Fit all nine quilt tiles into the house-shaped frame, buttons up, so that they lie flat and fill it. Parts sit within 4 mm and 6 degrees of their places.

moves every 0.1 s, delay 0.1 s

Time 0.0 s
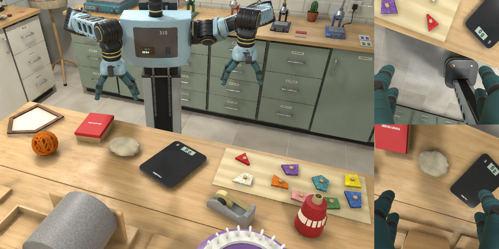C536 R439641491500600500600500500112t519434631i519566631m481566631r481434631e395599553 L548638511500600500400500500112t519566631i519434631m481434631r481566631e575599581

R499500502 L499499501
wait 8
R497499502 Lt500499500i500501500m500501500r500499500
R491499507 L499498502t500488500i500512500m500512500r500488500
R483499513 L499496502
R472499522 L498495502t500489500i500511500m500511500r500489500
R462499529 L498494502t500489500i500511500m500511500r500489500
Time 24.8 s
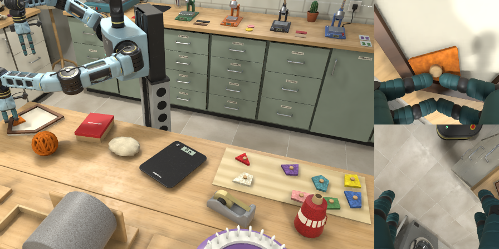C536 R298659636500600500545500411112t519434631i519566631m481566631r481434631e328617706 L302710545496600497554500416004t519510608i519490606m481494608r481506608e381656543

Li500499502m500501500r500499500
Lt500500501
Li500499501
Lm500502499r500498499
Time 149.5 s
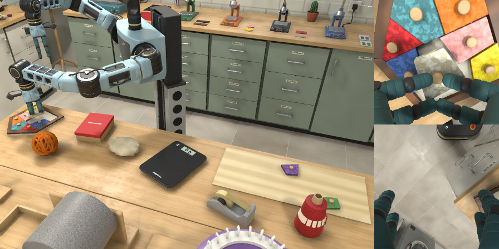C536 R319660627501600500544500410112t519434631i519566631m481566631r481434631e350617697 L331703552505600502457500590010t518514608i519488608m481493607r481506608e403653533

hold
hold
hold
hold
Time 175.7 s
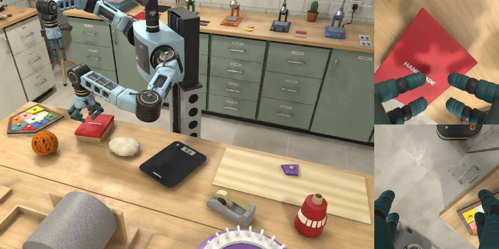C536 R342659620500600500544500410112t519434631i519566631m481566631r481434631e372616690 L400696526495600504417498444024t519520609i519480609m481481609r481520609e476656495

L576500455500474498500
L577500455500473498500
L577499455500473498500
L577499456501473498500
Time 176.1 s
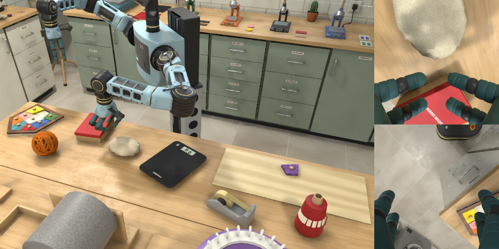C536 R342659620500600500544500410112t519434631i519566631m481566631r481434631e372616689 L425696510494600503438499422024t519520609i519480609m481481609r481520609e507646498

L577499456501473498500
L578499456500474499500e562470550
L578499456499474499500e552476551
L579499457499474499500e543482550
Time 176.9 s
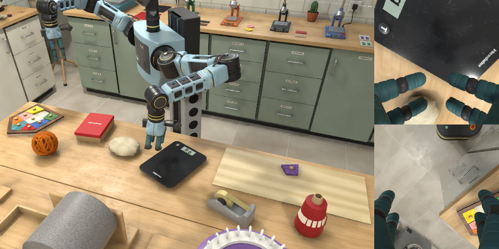C536 R342659620500600500544500410112t519434631i519566631m481566631r481434631e372617689 L476696481494600501494501400024t519520609i519480609m481481609r481520609e540632529

L584499463499473499500e511497523
L585499466499473499500e508498518
L586500469500474499500e506500514
L587500472500474498500e504502509
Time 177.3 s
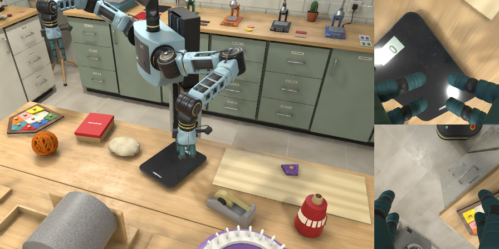C536 R342659620500600500544500410112t519434631i519566631m481566631r481434631e372616689 L504696468493600499525501403024t519520609i519480609m481481609r481520609e543631536

L589501476499474498500
L590502480499473498500
L591502485499474499500
L591503492499474499500e500508495
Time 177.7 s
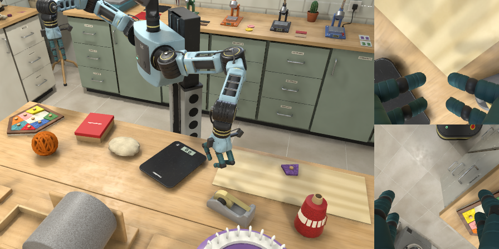C536 R342659620500600500544500410112t519434631i519566631m481566631r481434631e372616689 L533696460494600498553501415024t519520609i519480609m481481609r481520609e544633537

L591504498499475498500e500513493
L586506506500477498500
L578507511500480498500
L565508513500484498500
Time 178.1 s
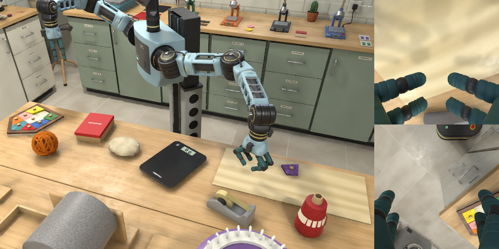C536 R342659620500600500544500410112t519434631i519566631m481566631r481434631e372616689 L562698459495600497574502433024t519520609i519480609m481481609r481520609e544637534

L551508513500487498500
L534508510500491498500
L520508507
L509506503
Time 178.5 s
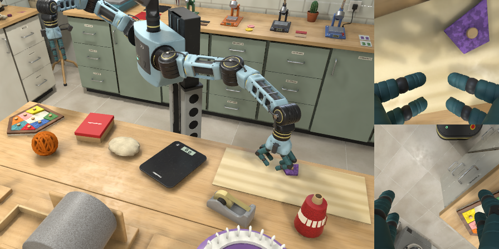C536 R342659620500600500544500410112t519434631i519566631m481566631r481434631e372617689 L579701463496600496583501444024t519520609i519480609m481481609r481520609e543640532

hold
hold
hold
hold
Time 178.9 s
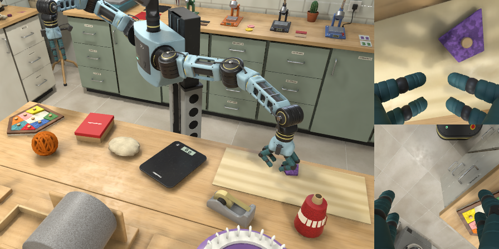C536 R342659620500600500544500410112t519434631i519566631m481566631r481434631e372617689 L580702464497600496584500445024t519520609i519480609m481481609r481520609e543641531

hold
L499499502
hold
L499499502
L499499502
hold
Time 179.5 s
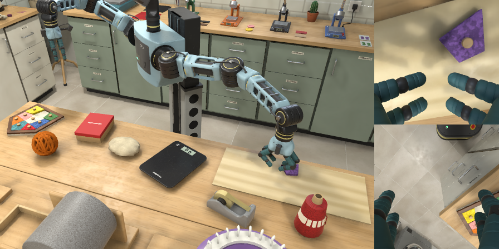C536 R342659620500600500544500410112t519434631i519566631m481566631r481434631e372616689 L580702464497600496584500445024t519520609i519480609m481481609r481520609e543641532

hold
hold
B497501500
B486505500
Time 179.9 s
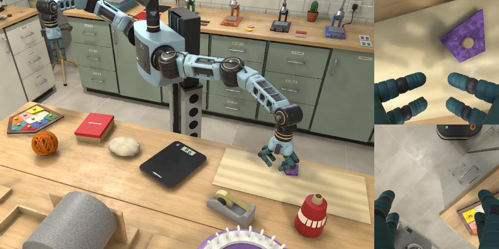C536 R342659620500600500544500410112t519434631i519566631m481566631r481434631e372616689 L580702464497600496584500445024t519520609i519480609m481481609r481520609e544640532

B473510500
B467513500
B472511500
B485506500
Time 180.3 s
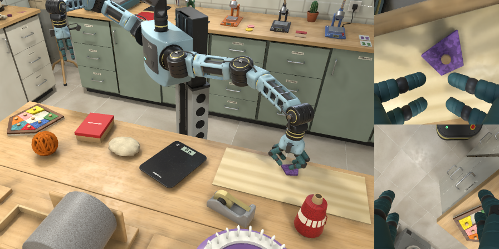C536 R357658622499600500544500410112t519434631i519566631m481566631r481434631e385616691 L594703466496600496584501445024t519520609i519480609m481481609r481520609e556641533

hold
hold
hold
hold
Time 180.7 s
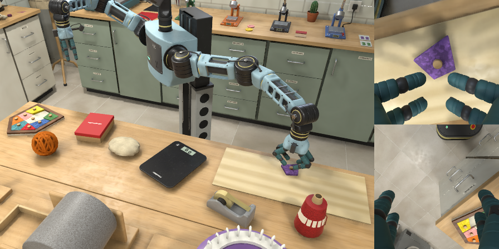C536 R354660621501600500544500410112t519434631i519566631m481566631r481434631e385617691 L592702465498600496583500445024t519520609i519480609m481481609r481520609e557640534

hold
hold
hold
hold
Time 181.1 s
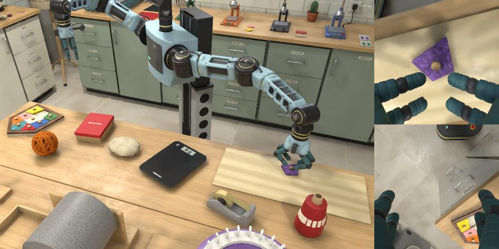C536 R356659621500600500544500410112t519434631i519566631m481566631r481434631e385616690 L594702465497600496584500445024t519520609i519480609m481481609r481520609e557640534

hold
hold
hold
L501507501
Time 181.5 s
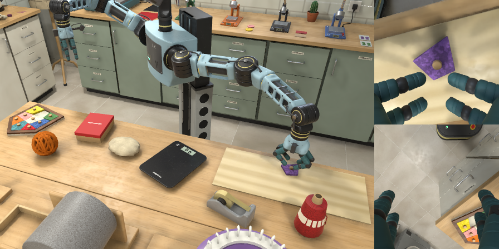C536 R356659621500600500544500410112t519434631i519566631m481566631r481434631e385616690 L593702465497600496584500445024t519520609i519480609m481481609r481520609e557640533

L501515501
L501521501
L501522501
L500518501
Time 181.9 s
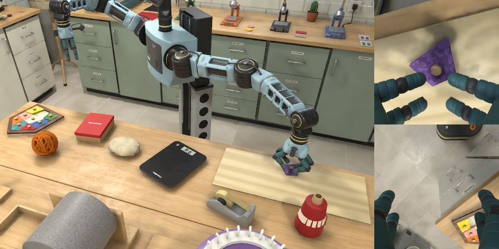C536 R356659621500600500544500410112t519434631i519566631m481566631r481434631e385616690 L594708465497600496584501445024t519520609i519480609m481481609r481520609e557643533

L500513501
hold
hold
Lt500500501
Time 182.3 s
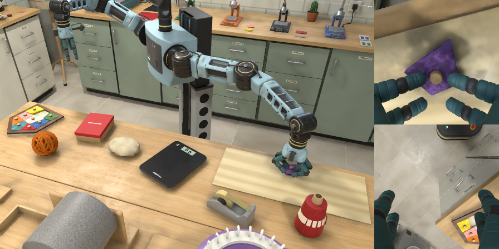C536 R356659621500600500544500410112t519434631i519566631m481566631r481434631e385616690 L594711465497600496583500445023t519520608i519481608m481481609r481520609e557645532

L501502501
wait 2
Lt500496501i500504501m500505500r500495500
hold
Lt500496501i500504501m500505500r500495500
Lt500496501i500504501m500505500r500495500
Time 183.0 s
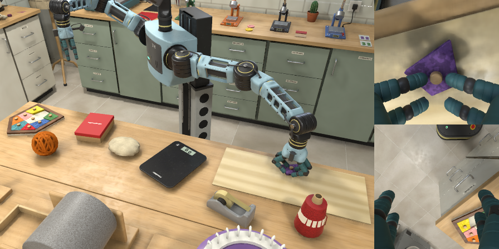C536 R356659621500600500544500410112t519434631i519566631m481566631r481434631e385616690 L594711465498600496583500445016t519516608i519484608m481484609r481516609e557645532

Lt500496501i500504501m500505500r500495500
Lt500496501i500504501m500505500r500495500
Lt500501501i500499501m500505500r500495500
Lm500505500r500495500
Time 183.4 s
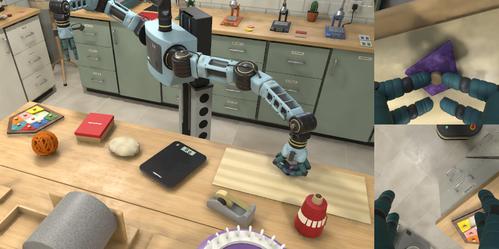C536 R356659621500600500544500410112t519434631i519566631m481566631r481434631e385616690 L594711465498600496584500445010t519512609i519487609m481490609r481511609e557645532

Lm500505500r500495500
Lt500499500i500502500m500501499r500499499
Lt499497499i500504498m500502497r500498497
hold
Li500504498
Li500504499r500498498
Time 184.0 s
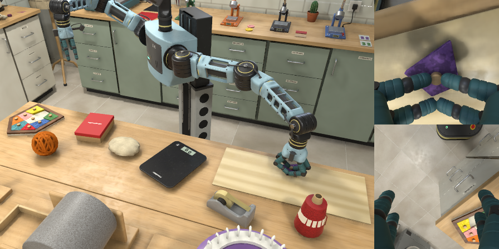C536 R356659621500600500544500410112t519434631i519566631m481566631r481434631e385616690 L594711465497600496584500445009t518512608i519487608m481494608r481507608e557645532

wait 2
L500497501
L500490500
L495478499500502500500
L488465497500504500500
L469462494499510500500
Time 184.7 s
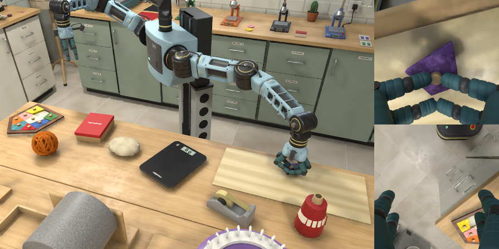C536 R356659621500600500544500410112t519434631i519566631m481566631r481434631e385616690 L593708465497600497583500444009t518512608i519487609m481494608r481507608e557641533

L446469490499518500500
L426479490500526501500e503483513
L414489494500531501500
L409494501500534501500
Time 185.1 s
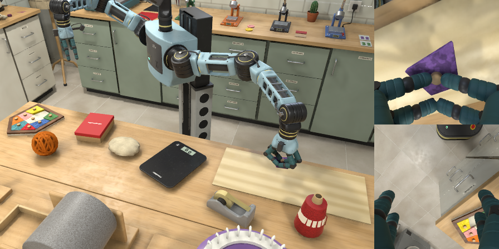C536 R356659621500600500544500410112t519434631i519566631m481566631r481434631e385616690 L575698462497600497570499428009t518512608i519487609m481494608r481507608e558634538

L408496508500535501500
L408496515500536502500e501494506
L410496521500536502500e500497502
L411497526500537502500e500499501
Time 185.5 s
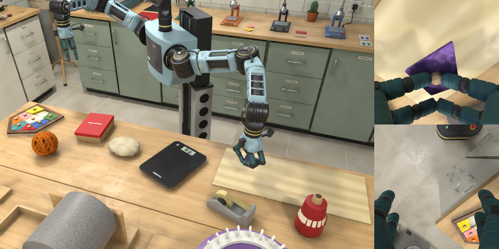C536 R356659621500600500544500410112t519434631i519566631m481566631r481434631e385616690 L545697464496600498536499407009t518512608i519487609m481494608r481507608e558631540

L413497530501537501500e498499495
L415497534501538501500e496500490
L416497537501538501500e494502485
L418497539501538502500e492502481
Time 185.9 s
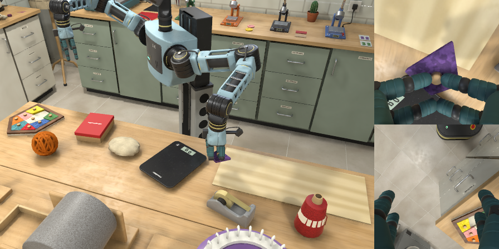C536 R356659621500600500544500410112t519434631i519566631m481566631r481434631e385616690 L516696473496600500494499400009t518512608i519487609m481494608r481507608e557631538

L419497541501538502500e489505474
L421497542501537501500e485508467
L422497544501537501500
L423498545500537501500
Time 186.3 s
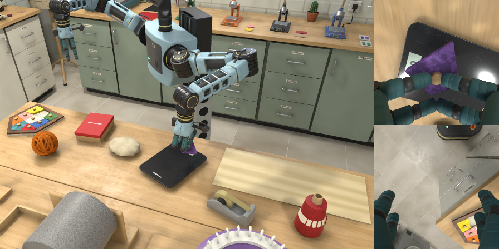C536 R356659621500600500544500410112t519434631i519566631m481566631r481434631e385616691 L489695486497600502453500412009t518512608i519487609m481494608r481507608e552632528

L424498546501538501500i499504497
L425498547501538501500i499504497
L427498547501538501500i499504497
L427498547501537502500i499504498
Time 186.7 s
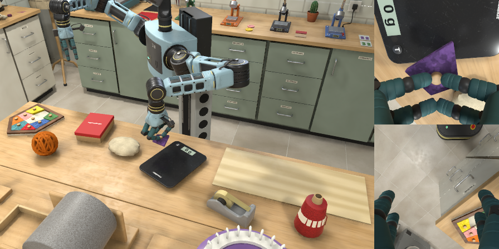C536 R356659621500600500544500410112t519434631i519566631m481566631r481434631e385616691 L464694501498600504421501439009t518512608i519487609m481494608r481507608e538638511

L428499547501537502500i499504498
L428499547501537502500i499504498
L428499547500537501500i499504498e407537473
L429499547500537501500i498504498
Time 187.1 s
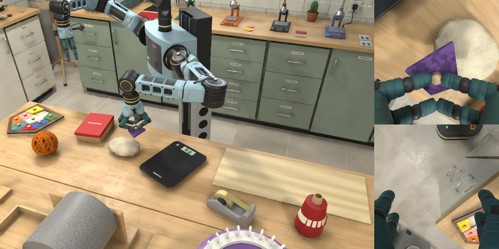C536 R356659621500600500544500410112t519434631i519566631m481566631r481434631e385616691 L440694516500600505402501478009t518512608i519487609m481494608r481507608e511650497

L429499547500537501500i498504498
L430499546500537501500i498504497
L430498546500537501500i498504497e411507517
L430498545500536501500i498504497e417496524
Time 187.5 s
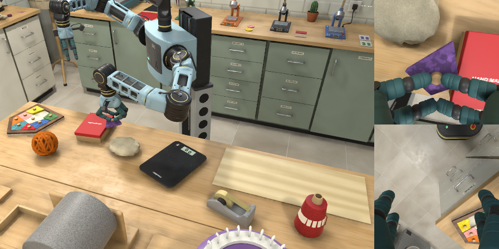C536 R355659621500600500544500410112t519434631i519566631m481566631r481434631e386616691 L417694531502600505402501520009t518512608i519487609m481494608r481507608e479658498

L430498544500536502500i498504498e421491532
L429499542500537502500i498504498
L429500541500537502500i498504498
L431502539499536502500i498504498
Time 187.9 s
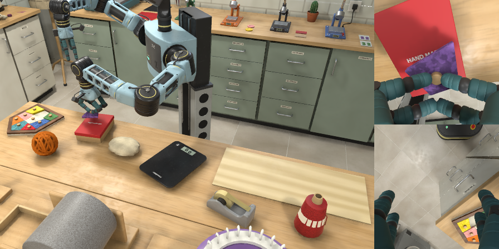C536 R355659621500600500544500410112t519434631i519566631m481566631r481434631e386616691 L393694545505600505419501559009t518512608i519487609m481494608r481507608e454655510

L435506536499533502500i498504497
L445511530499528503500i498504497
L457517524500522503500i498504497
L471518515500515503500i498504498
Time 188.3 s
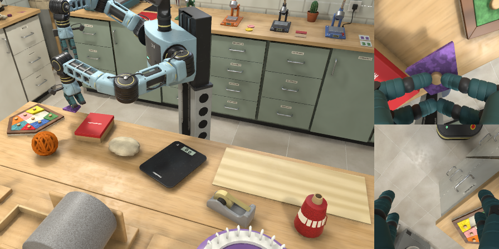C536 R355659622500600500544500410112t519434631i519566631m481566631r481434631e386616691 L372696557506600503446501584009t518512608i519487609m481494608r481507608e438652527

L484517508500509502500i498504498
L493512503i498504498
L498507500i498504498
Li498504497
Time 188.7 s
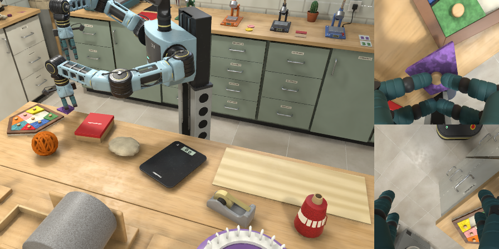C536 R355659622500600500544500410112t519434631i519566631m481566631r481434631e386616691 L366702560506600502455501589009t518512608i519487609m481494608r481507608e435653533

Li498504497
L502500499500500501500i498504497
Li498504498
Li498504498
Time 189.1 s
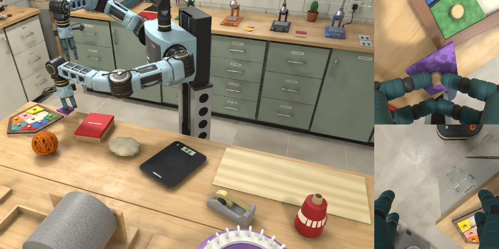C536 R355659622500600500544500410112t519434631i519566631m481566631r481434631e386616691 L366702560505600502455500589009t518512608i519487609m481494608r481507608e435654532

Li498504498
Li498504498
Li498504497
Li498504497
L502499499i498504497
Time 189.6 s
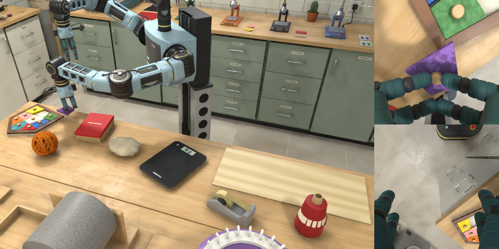C536 R355659622500600500544500410112t519434631i519566631m481566631r481434631e386616691 L366702560505600502455500589009t518512608i519487609m481494608r481507608e435654532

Li498504498
Li498504498
Li498504498
Li498504498
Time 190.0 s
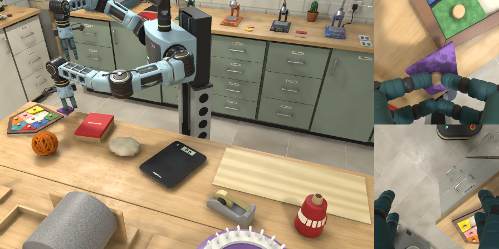C536 R355659622500600500544500410112t519434631i519566631m481566631r481434631e386616691 L366702560505600502455500589009t518512608i519487609m481494608r481507608e435654532

Li498504498
Li498504497 B501499500
Li498504497 B507495500
Li498504497 B519488500
Li498504498 B531480501
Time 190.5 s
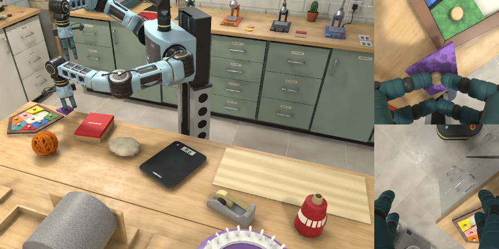C536 R353658622500600500544500410112t519434631i519566631m481566631r481434631e381616691 L363702560504600502455500589009t518512608i519487609m481494608r481507608e431654532

Li498504498 B540474501
Li498504498 B544471500
Li498504498 B542472500
L504498501i498504497 B535477501
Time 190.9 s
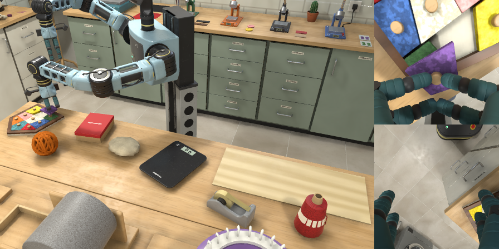C536 R329660624501600500545500410112t519434631i519566631m481566631r481434631e361616694 L340703562505600502455500589009t518512608i519487609m481494608r481507608e410654535

Li498504497 B523485501
Li498504497 B510494500
Li498504498
Li498504498
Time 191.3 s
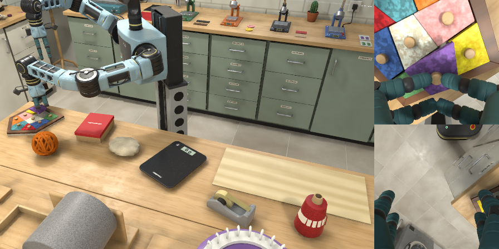C536 R323659625500600500545500411112t519434631i519566631m481566631r481434631e354616695 L334702563505600502455500589009t518512608i519487609m481494608r481507608e404654534

Li498504498
Li498504498
Li498504498
Li498504497
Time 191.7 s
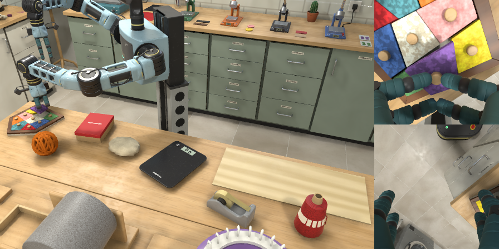C536 R323660625500600500545500411112t519434631i519566631m481566631r481434631e354616694 L334703563505600502455500589009t518512608i519487609m481494608r481507608e404654535

Li498504497
Li498504497
Li498504498
Li498504498
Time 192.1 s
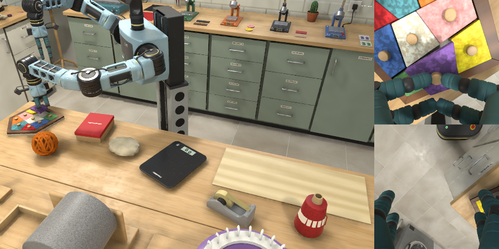C536 R324659625500600500545500411112t519434631i519566631m481566631r481434631e354616694 L334702563505600502455500589009t518512608i519487609m481494608r481507608e404654535

Li498504498
Li498504498
Li498504497
L503501502i498504497
L504503503i498504497
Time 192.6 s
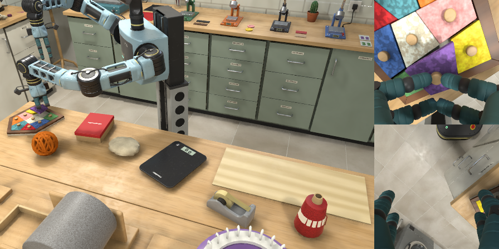C536 R324659625500600500545500411112t519434631i519566631m481566631r481434631e354616694 L334702563505600502455500589009t518512608i519487609m481494608r481507608e404654535

L504509504500499500500i498504498
L503515503i498504498
L503517501i498504498
L502516500i498504498
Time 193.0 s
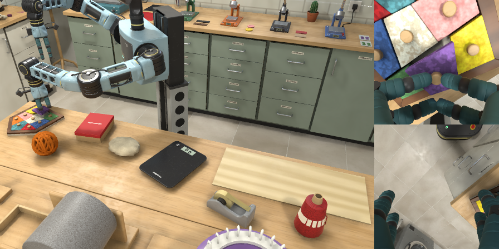C536 R324659625500600500545500411112t519434631i519566631m481566631r481434631e354616694 L335707564505600502454500589009t518512608i519487609m481494608r481507608e404656535

L502511500i498504497
L502508500i498504497
L503505500i498504497
L503504500i498504498
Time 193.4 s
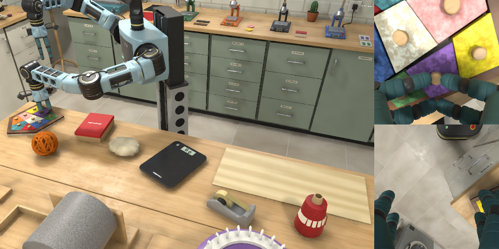C536 R324659625500600500545500411112t519434631i519566631m481566631r481434631e354616694 L335709564504600502454500589009t518511607i519487609m481494607r481507608e404657535

Lt501499501i498504498
Li498504498
Li498504498
Lt500499500i498504498
Li498504498
Li498504498
L502501499i498504498
L502496499i498504498
L501490499i498504498
L501485499i498504498
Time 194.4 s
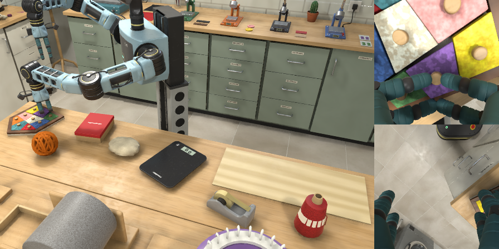C536 R323659625500600500545500411112t519434631i519566631m481566631r481434631e354616694 L335709564505600502454500589009t519512608i519487608m481494607r481507607e404657535

L502484500i498503498
Lt500498500i500502500m500502499r500498499
hold
Lt500497502i500502503m500502502r500498502
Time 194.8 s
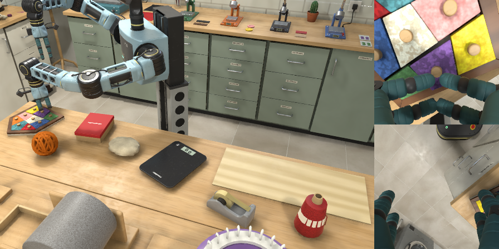C536 R324659625500600500545500411112t519434631i519566631m481566631r481434631e354616694 L335705564505600502454500589003t519510608i519491607m481494607r481507608e404655535

Lt500496502i500503503
Lt500496501i500503502
Lt500505500i500494501m500493500r500507500
Lt500512499i500488500m500487499r500513499
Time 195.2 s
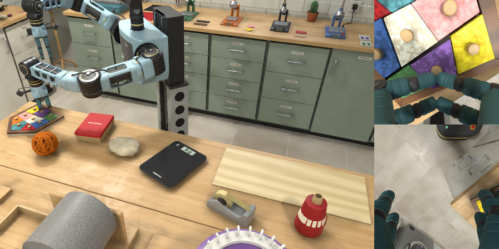C536 R324659625500600500545500411112t519434631i519566631m481566631r481434631e354616694 L335705564505600502454500589000t519507610i519493610m481493610r481507610e404655535

Lt500511499
Lt500508500
hold
hold
